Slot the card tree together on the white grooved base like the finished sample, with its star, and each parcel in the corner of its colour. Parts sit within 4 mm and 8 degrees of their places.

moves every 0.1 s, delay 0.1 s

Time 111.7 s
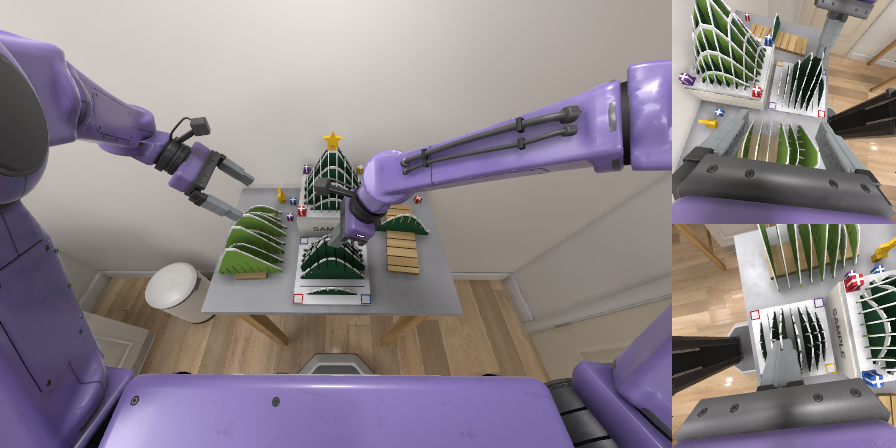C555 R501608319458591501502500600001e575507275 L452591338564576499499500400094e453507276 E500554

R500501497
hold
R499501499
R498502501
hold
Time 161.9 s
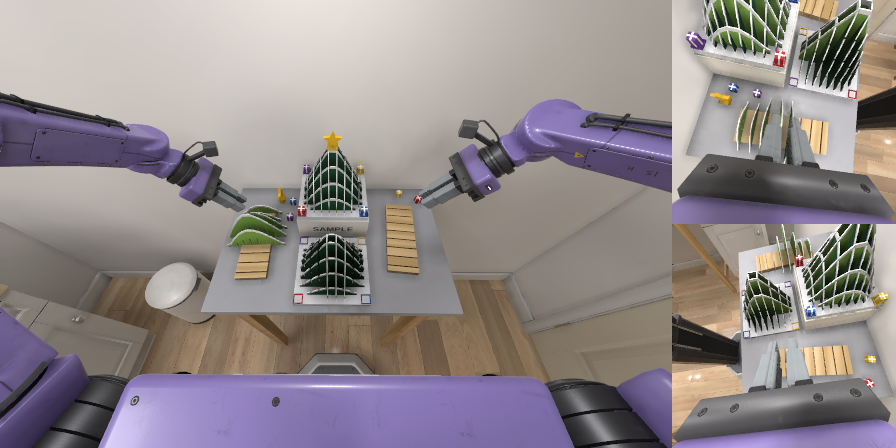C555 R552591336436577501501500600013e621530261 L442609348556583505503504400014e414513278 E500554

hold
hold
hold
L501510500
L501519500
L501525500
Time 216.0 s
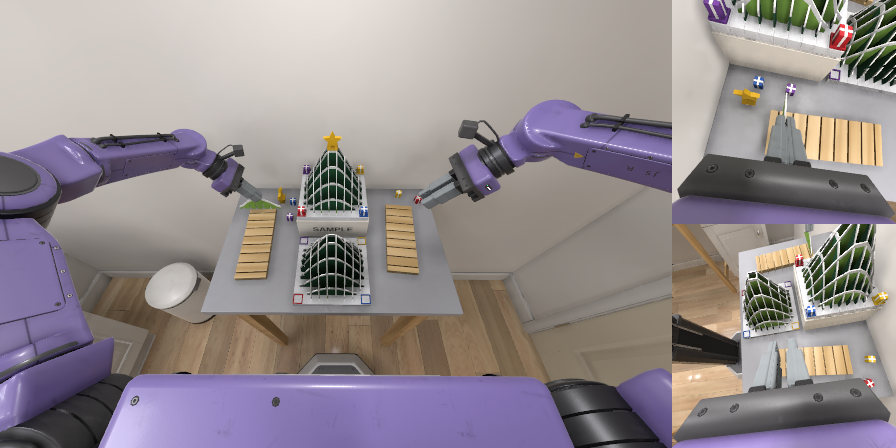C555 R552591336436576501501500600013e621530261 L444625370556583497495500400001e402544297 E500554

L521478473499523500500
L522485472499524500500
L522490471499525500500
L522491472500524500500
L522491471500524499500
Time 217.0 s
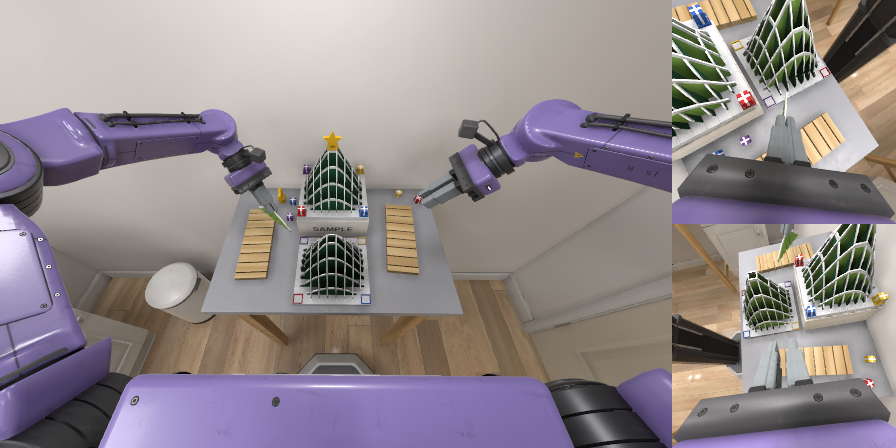C555 R552591336436577501501500600013e621530261 L463614345540583460430499428001e409536297 E500554

L520492473500524500500
L520492473500524500500
L519492473499524500500
L519492473499524500500
L520492473500524499500
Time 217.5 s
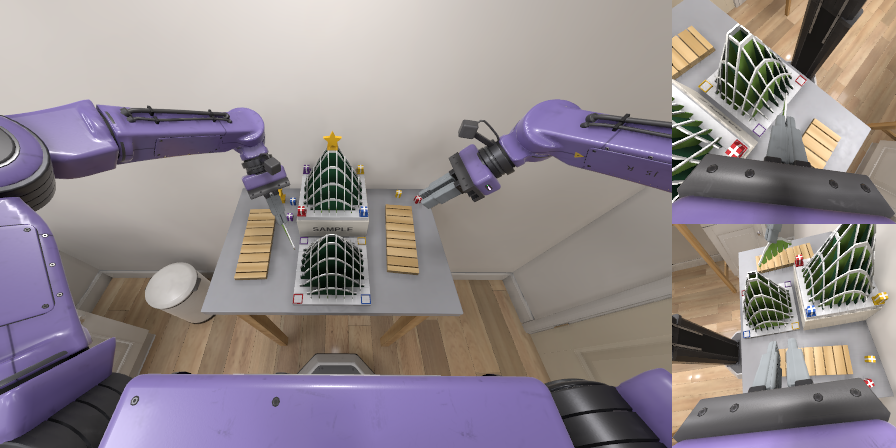C555 R552591336436577501501500600013e621530261 L470611335524583449411499455001e413534298 E500554

L519493474500524499500
L519497474500524499500
L518504475500523500500e517500507
L517517478499520500500e516507510
L513529483499516500500e514513512
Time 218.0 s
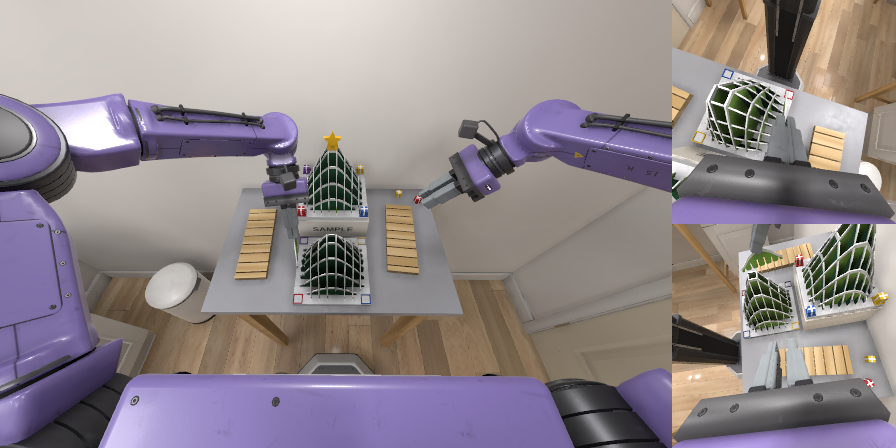C555 R552592336436577501501500600013e621530261 L479611323504582444400500493001e422532300 E500554

L507534490499510500500e511516512
L503530495e505514509
L500519499
hold
hold
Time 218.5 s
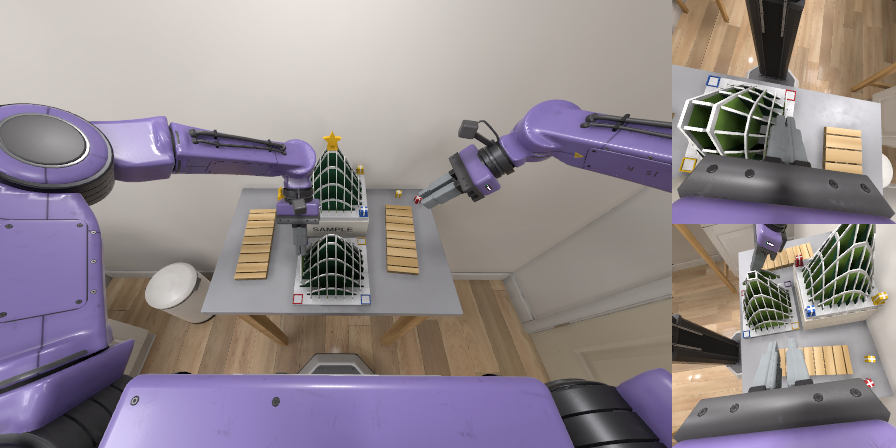C555 R552592336436577501501500600013e621530261 L481622320499582443400500502001e425538304 E500554

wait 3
L500500500
hold
hold
L500505500501500498500
L499510501501500495500
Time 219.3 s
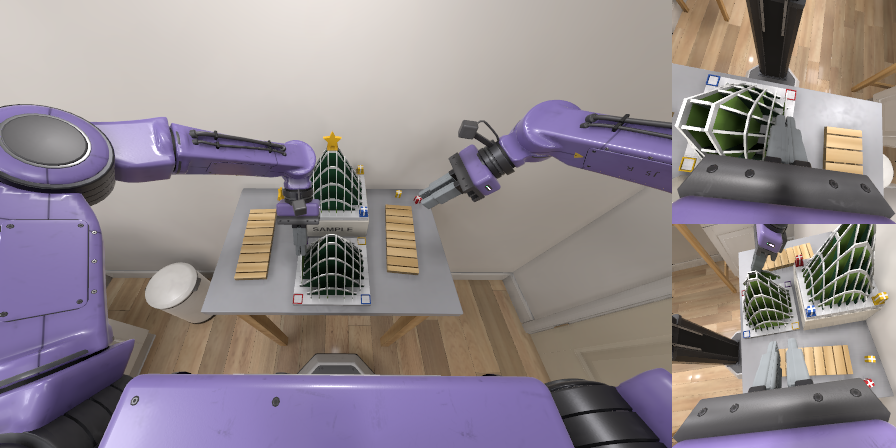C555 R552592336436576501501500600013e621530261 L481623320499582443400500501001e425538304 E500554

L498514501500500492500
L497515501500499491500
L497514500500499492500
L498513500500500493500
L499511500
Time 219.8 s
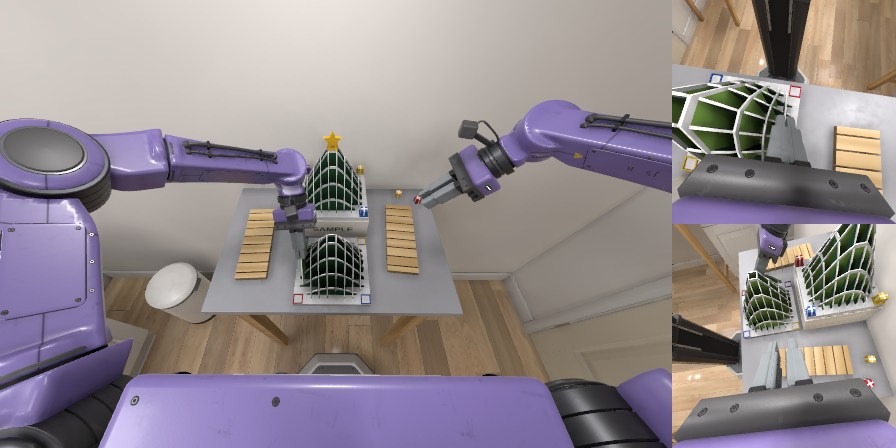C555 R552592336436577501501500600013e621530261 L480629320509582443401512501001e419542305 E500554

L500510501
hold
hold
L500501500
hold
hold
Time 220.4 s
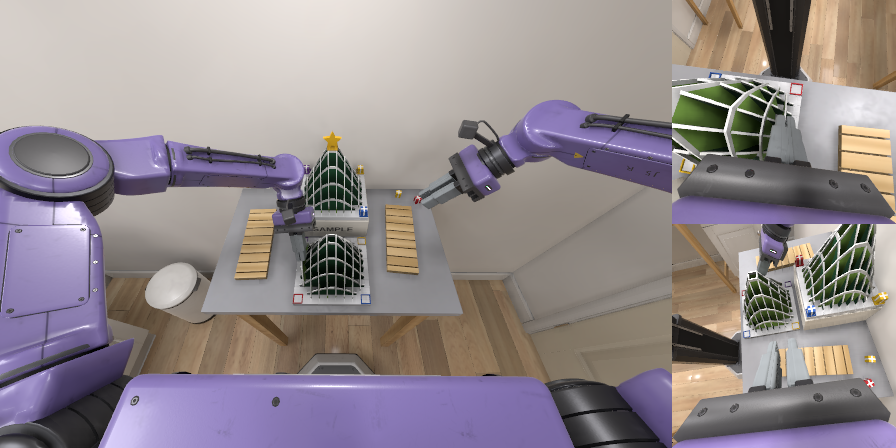C555 R552592336436577501501500600013e621530261 L480631320510581443401514501001e419544305 E500554

L500501500500500500510
L500501500501500500508
hold
hold
L499497500
L498493500
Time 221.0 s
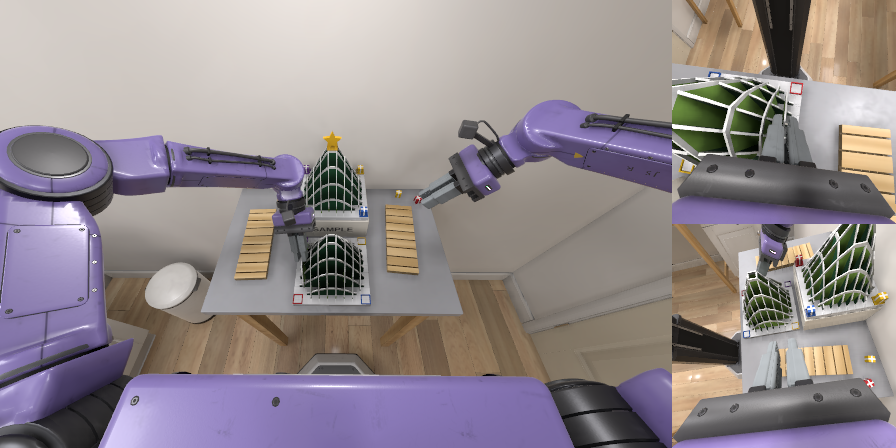C555 R552592336436576501501500600013e621530261 L480631320510582443401513501009e419544305 E500554

L497491500
L496492500
L495495500
L494499500e495502499
Le495503499
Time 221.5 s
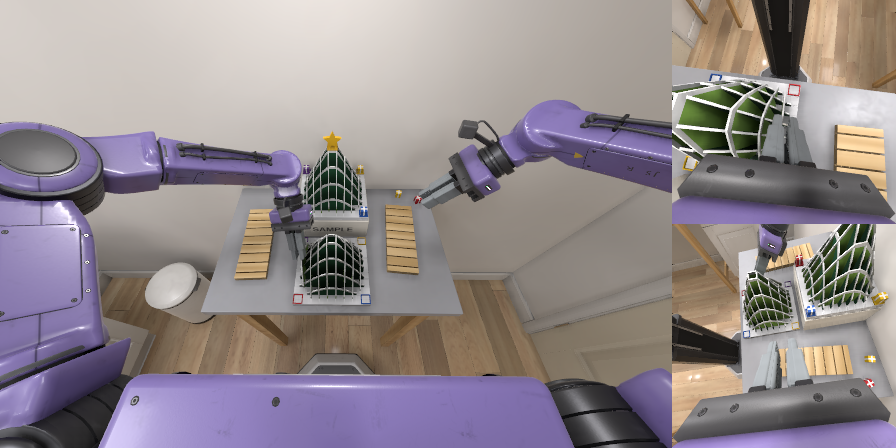C555 R552592336436576501501500600013e621530261 L479628320510582443401514501009e417542304 E500554

L497501500
hold
hold
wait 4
L499501499
L498502499
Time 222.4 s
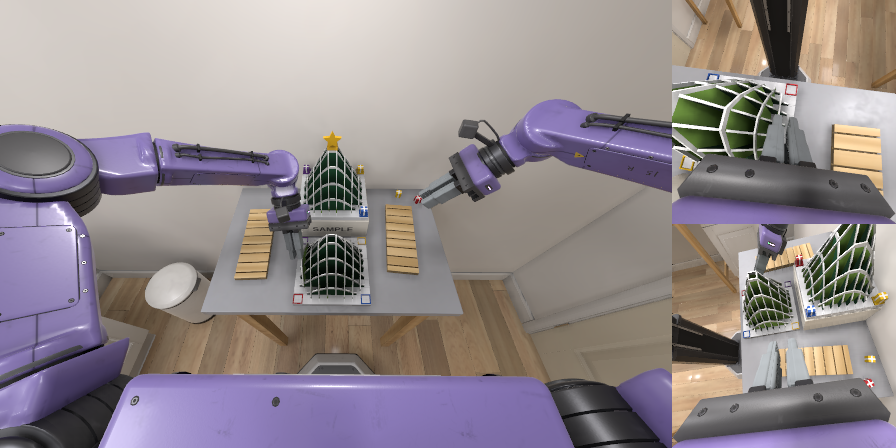C555 R552591336436577501501500600013e621530261 L478628320510582443401514501009e416543303 E500554

L498504500
L499505500
L500506500
L501507500
L501508500
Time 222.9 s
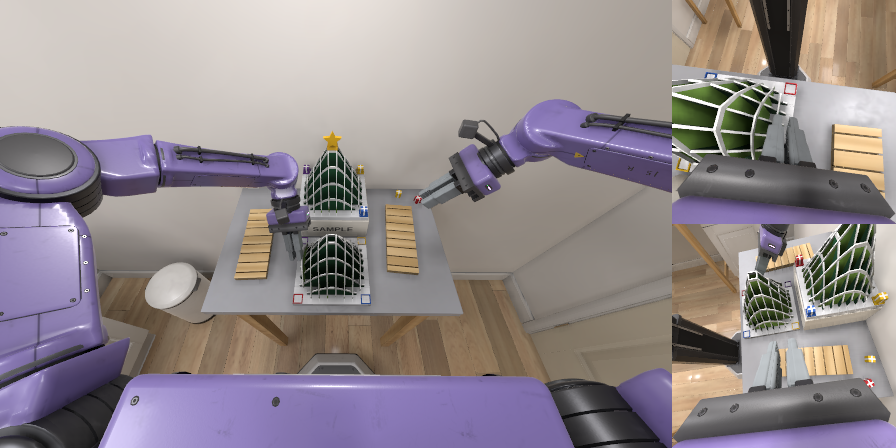C555 R552591336436577501501500600013e621530261 L477630320511582443401514501009e416544304 E500554

L501508500
L500509499
L500508499
L501508499
L501508499
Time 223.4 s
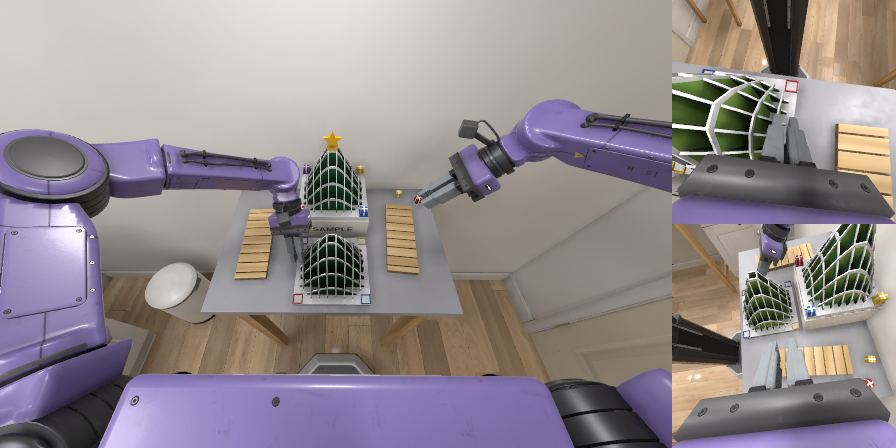C555 R552591336436576501501500600013e621530261 L478633320511582443401514501009e417545305 E500554

L501507499
hold
L500502500
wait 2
L500488500
L500475501
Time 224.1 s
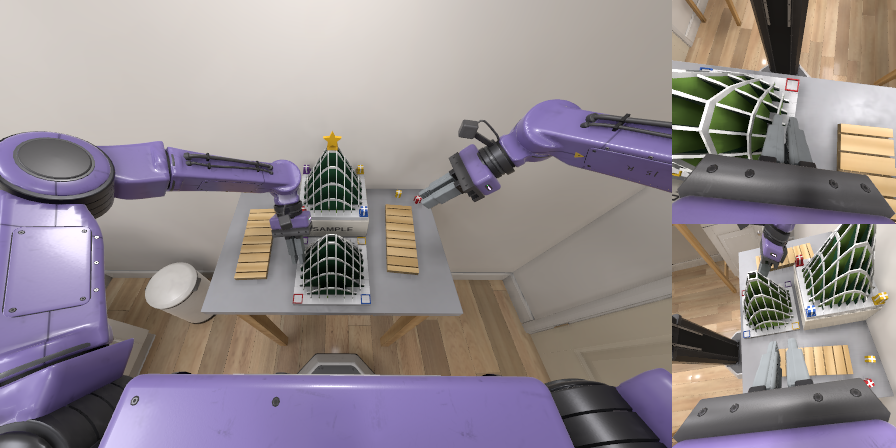C555 R552591336436576501501500600013e621530261 L478635320511582443401514501009e417545305 E500554

L499462504501500501500e495482491
L497459508502500501500
L494461516504500501500
L491466526506500501523
L485477541510499502500
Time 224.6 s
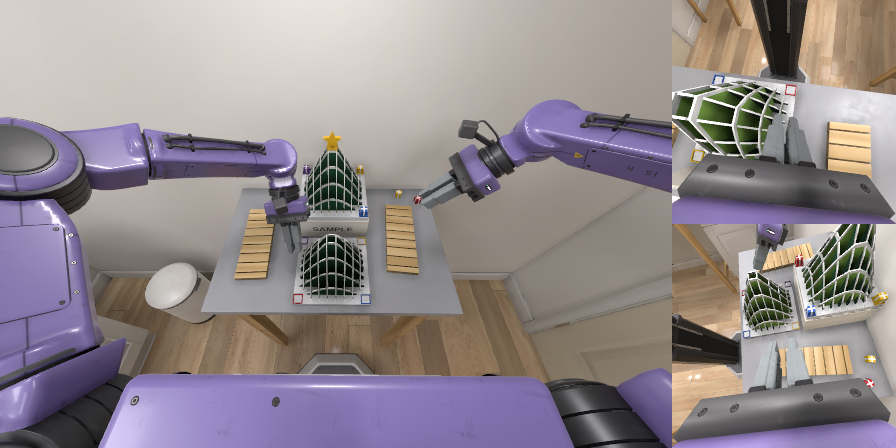C555 R552591336436576501501500600013e621530261 L477619324510584446401513502009e416537301 E500554

L481488554513499503500e506497501
L477500564516498504500e508506506
L477507567517499504500e509511509
L476512568517499504500e511515511
L476513568518499504500e512516512
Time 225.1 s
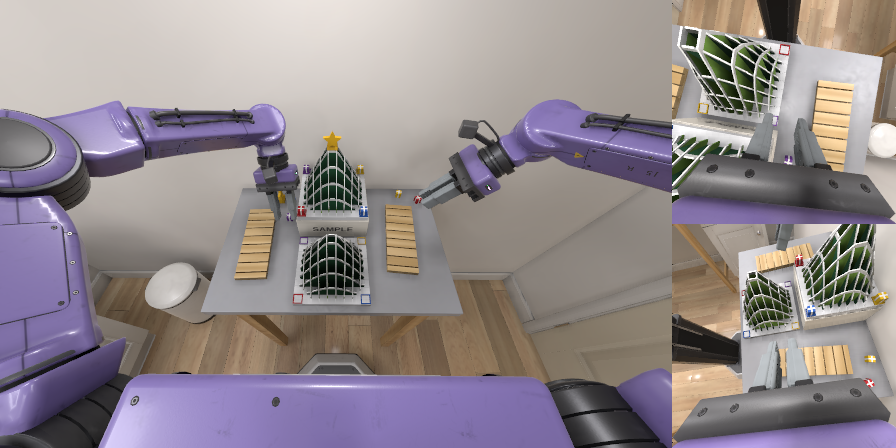C555 R552591336436576501501500600013e621529261 L468616348507593465400508502032e419539303 E500554

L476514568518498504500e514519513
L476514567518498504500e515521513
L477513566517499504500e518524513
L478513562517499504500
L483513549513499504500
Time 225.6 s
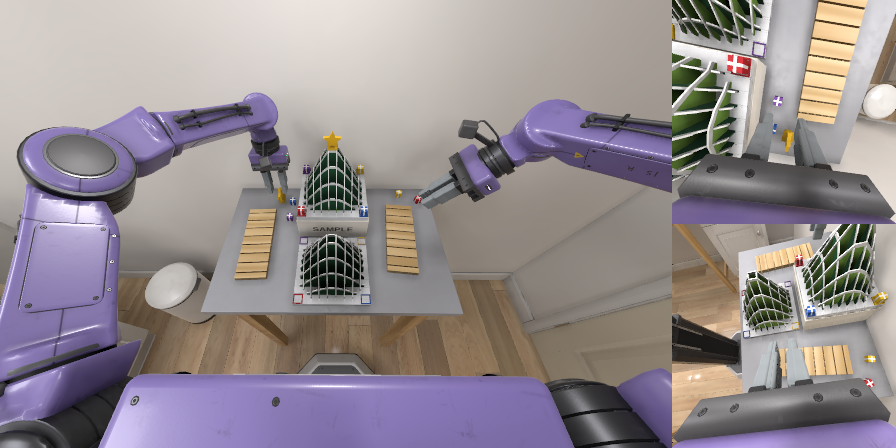C555 R552591336436577501501500600013e621530261 L458622378502599489400502501032e427549309 E500554

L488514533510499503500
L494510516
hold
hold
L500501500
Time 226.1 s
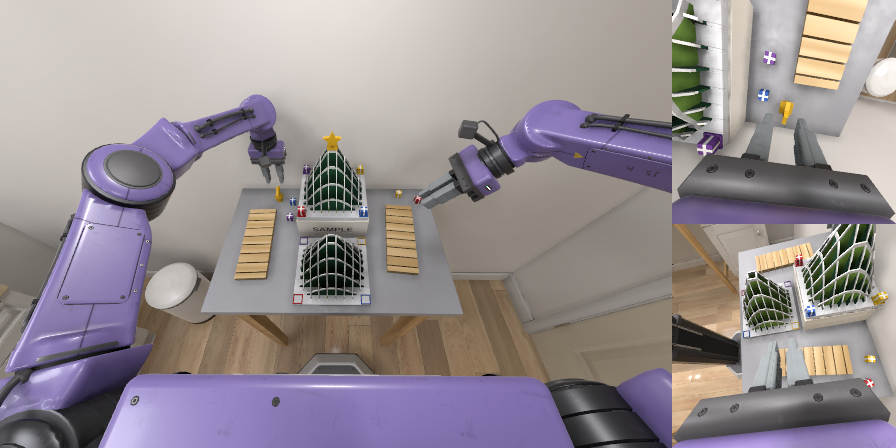C555 R552592336436577501501500600013e621530261 L454626389499600499400499500032e430554311 E500554

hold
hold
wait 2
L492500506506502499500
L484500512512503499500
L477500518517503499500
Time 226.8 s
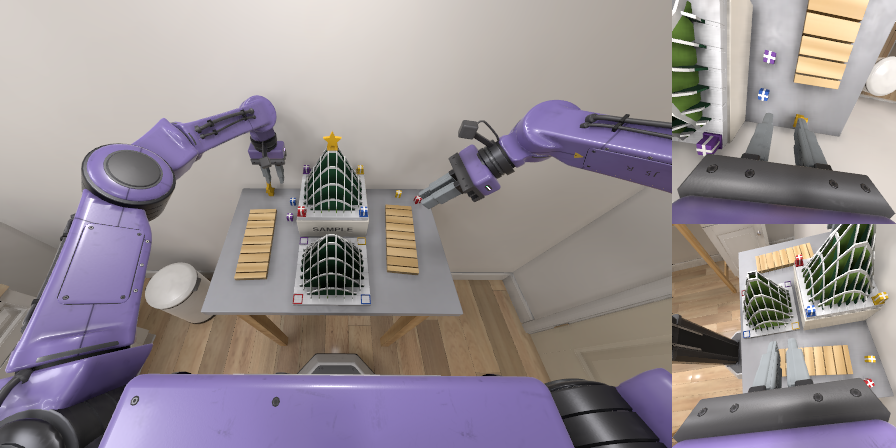C555 R552592336436576501501500600013e620530261 L453626390499600503400499501032e427552310 E500554

L476499519518503500500
L478499517517503500500
L481499514514503500500
L489499509509503499500
hold
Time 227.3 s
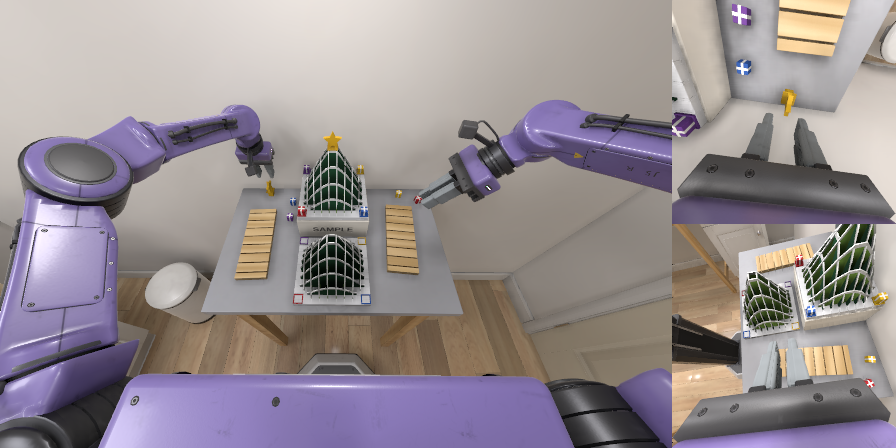C555 R552592336436576501501500600013e621530261 L444626397501596527400499506032e418548306 E500554

L498500501502500500500
L500500500
hold
hold
hold
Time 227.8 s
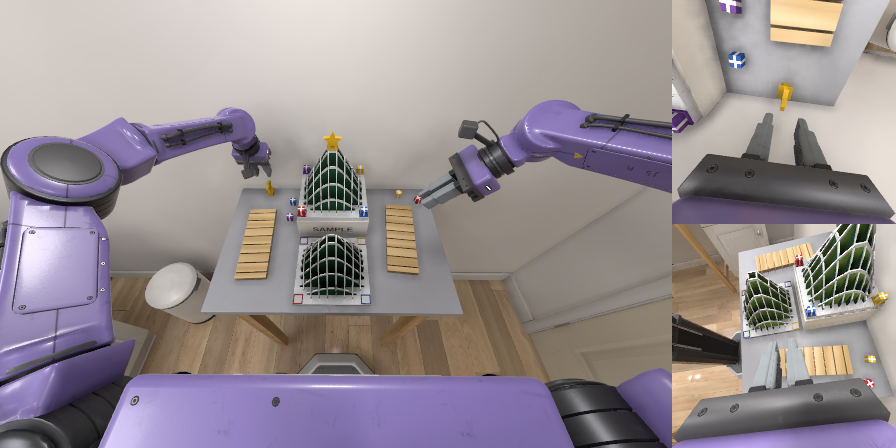C555 R552592336436576501501500600013e621530261 L443626398501596530400499506032e417548306 E500554

hold
L501512500e499508502
L502523500500501500500e500515505
L502533500
L501533501
L500529500
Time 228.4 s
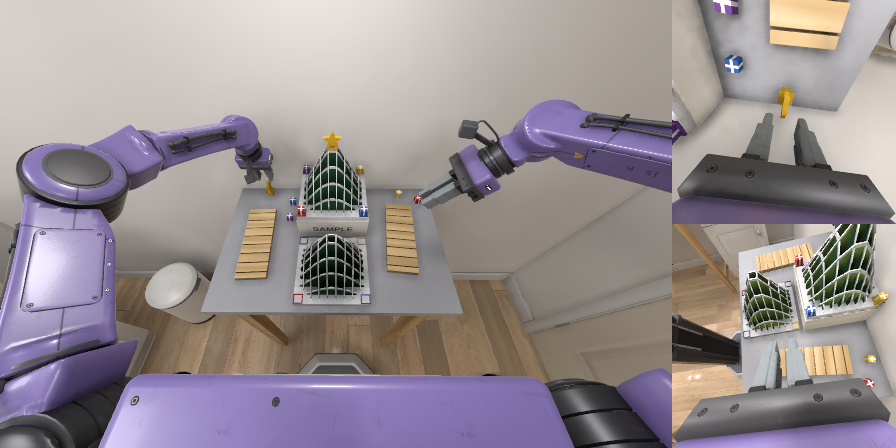C555 R552591336436576501501500600013e621530261 L444634398501596529400499507032e418553307 E500554

L500521500500500500500
L500512499
hold
hold
hold
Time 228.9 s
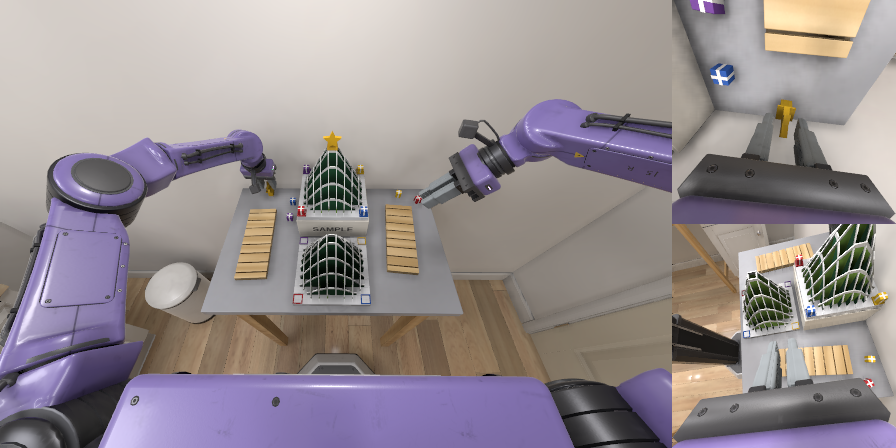C555 R552591336436577501501500600013e621530261 L444641398501596529400499507032e419556308 E500554

L500500500500500500475
hold
hold
hold
L500499500
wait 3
L500500500500500500497
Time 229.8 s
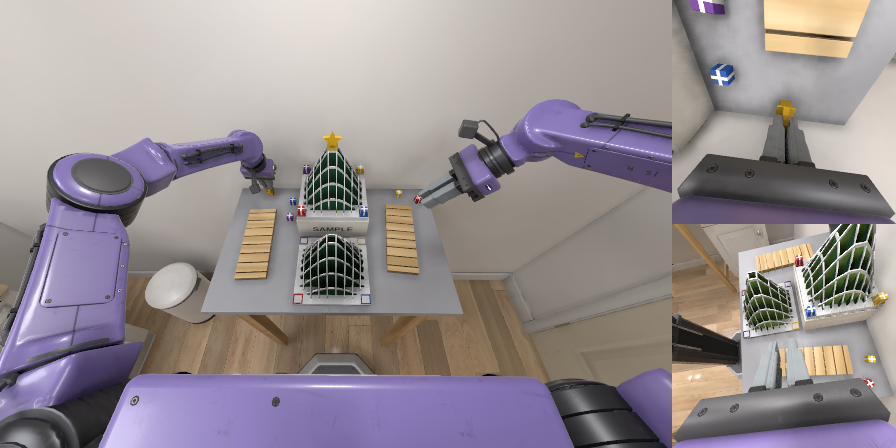C555 R552591336436576501501500600013e621530261 L444641398501596529400499507007e419556308 E500554

L500500500500500500504
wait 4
L500488499
L502476497500501500500
L508463489500506500500
L516460479500512500500
L524462470500518500500e480472482
L528467465499521500500
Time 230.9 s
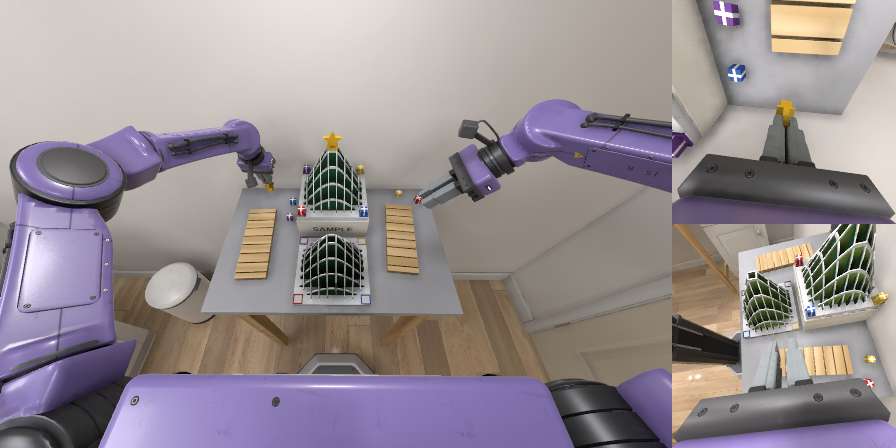C555 R552591336436576501501500600013e621530261 L447629394504595530401499516007e414545304 E500554

L530471462499523500500
L531473461499523500500
L531474461499523500500
L531474460499522500500
L531473461499523499500e486490486
